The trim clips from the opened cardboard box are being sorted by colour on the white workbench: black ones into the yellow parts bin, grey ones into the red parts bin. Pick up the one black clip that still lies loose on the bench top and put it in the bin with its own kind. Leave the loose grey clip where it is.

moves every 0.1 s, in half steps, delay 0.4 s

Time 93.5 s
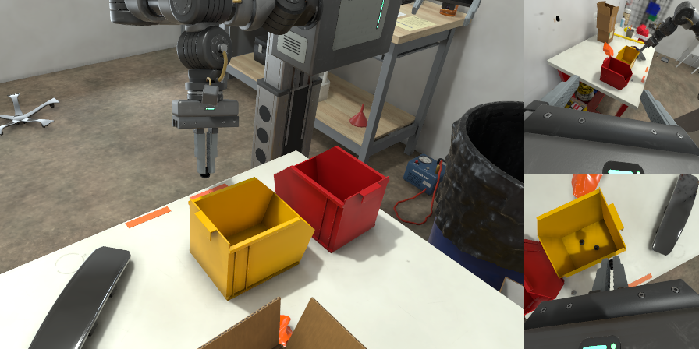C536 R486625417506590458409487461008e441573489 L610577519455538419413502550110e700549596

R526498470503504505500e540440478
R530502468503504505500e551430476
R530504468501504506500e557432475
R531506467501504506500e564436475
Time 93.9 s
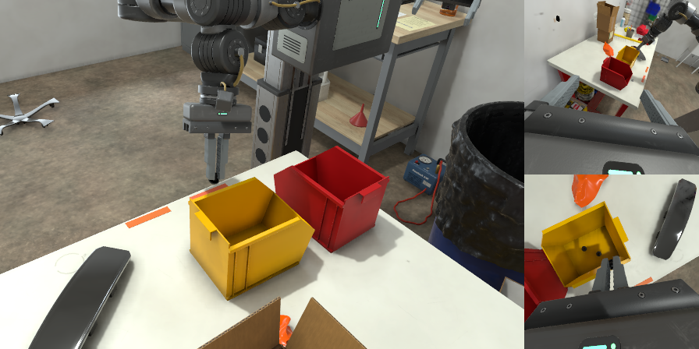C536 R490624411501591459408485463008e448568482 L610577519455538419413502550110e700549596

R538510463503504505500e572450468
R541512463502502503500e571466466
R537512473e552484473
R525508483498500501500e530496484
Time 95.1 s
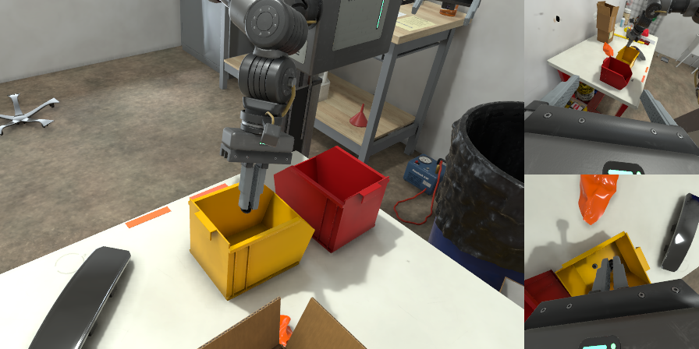C536 R505627397493592462408479467008e474546469 L610577519455538419413502550110e700549596

R498592501499498503500
R500586500
R500576500500498500500
R500564500
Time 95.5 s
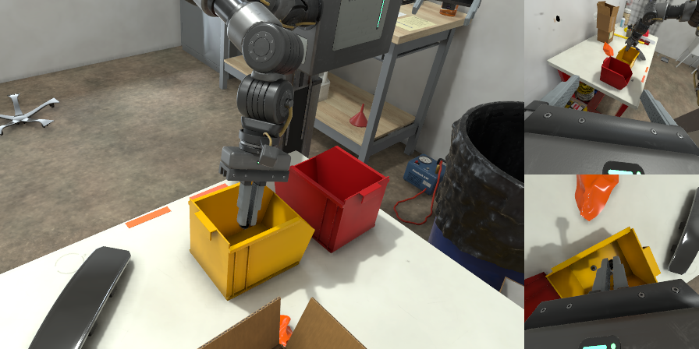C536 R505639397492592463408479466008e474550467 L610577519455538419413502550110e700549596

R498552501
R498542501
R500532500
R503522501
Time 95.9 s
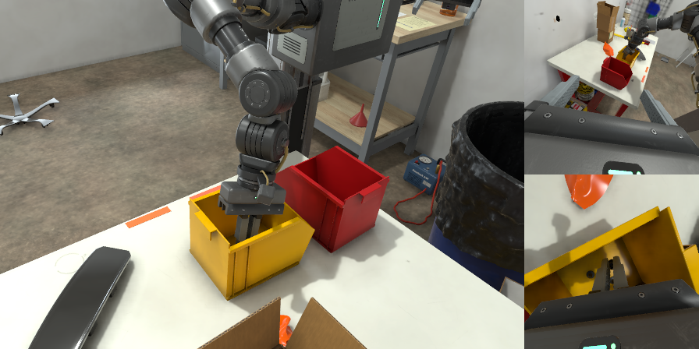C536 R505657396491592463409477465008e476558462 L610577519455538419413502550110e700549596

R501510502
hold
hold
hold
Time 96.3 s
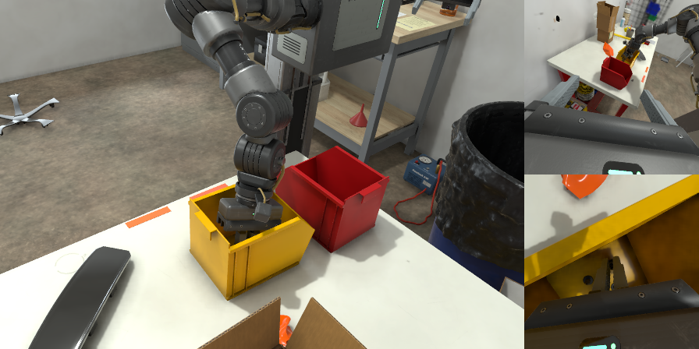C536 R504665396492592463409478465008e478563460 L610577519455538419413502550110e700549596

R500500500500500500521
hold
hold
hold
R501496502
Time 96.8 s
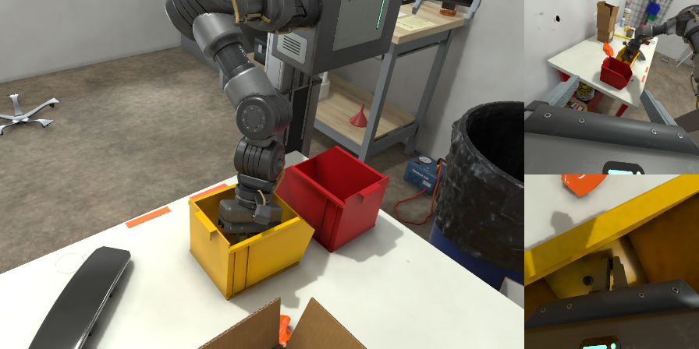C536 R504666397492592462409478465008e478563459 L610577519455538419413502550110e700549596

R501482502
R501462502
R500438504
R499418510e477466524
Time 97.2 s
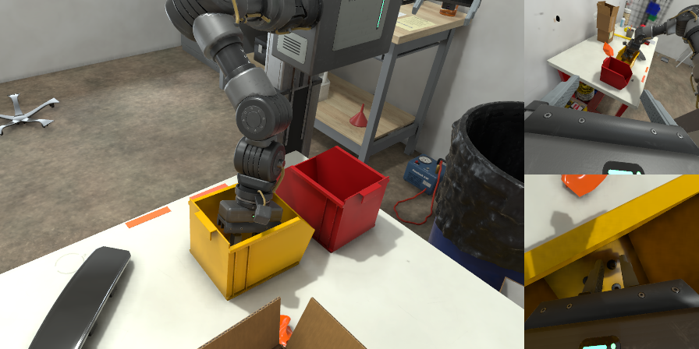C536 R504666396492592462409478465029e478563459 L610577519455538419413502550110e700549596

R500404516499506498500e471464529
R503398520497512495540
R503396524495516491540
R503398528492518491540
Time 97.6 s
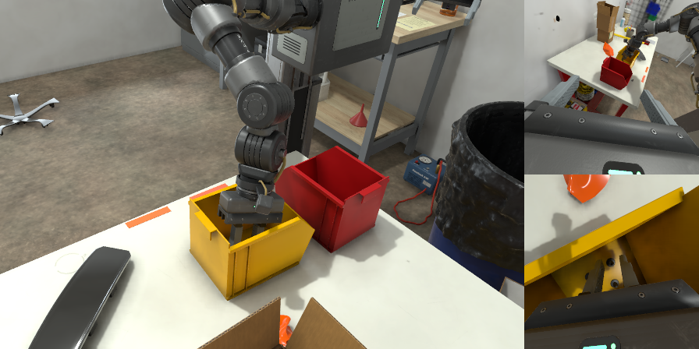C536 R505659397492592462409478465029e476560462 L610577519455538419413501550110e700549596

R503404531492520491540
R503414531494518490540
R504432526496512493540e489464528
R503448520498508497533e501458525
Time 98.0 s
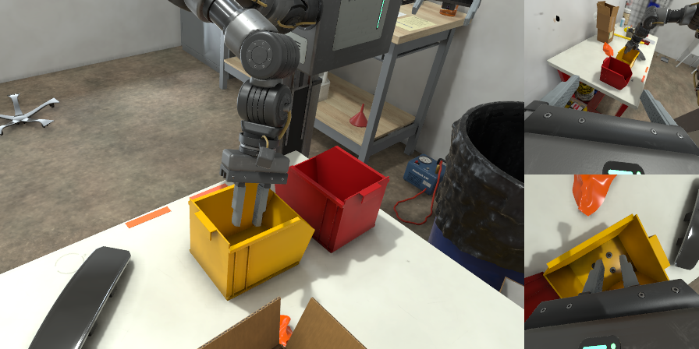C536 R505640400493592461407480470029e470552468 L610577519455538419413502550110e700549596

R500470512e505468516
Re501488506
hold
R500502500
